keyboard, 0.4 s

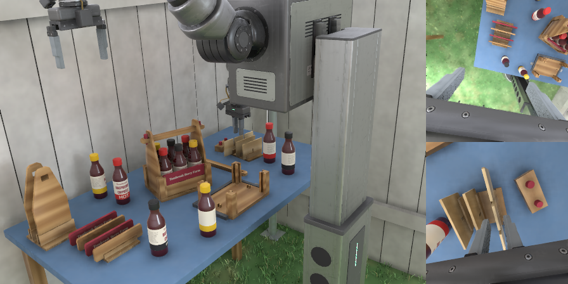R 77 640 1712, 0 100 0, -65 0 76, 24. L -323 169 1004, 0 100 0, 65 0 76, 110. Base. Camera 741, -2 37 93, 100 5 0

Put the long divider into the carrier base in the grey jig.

R> f30
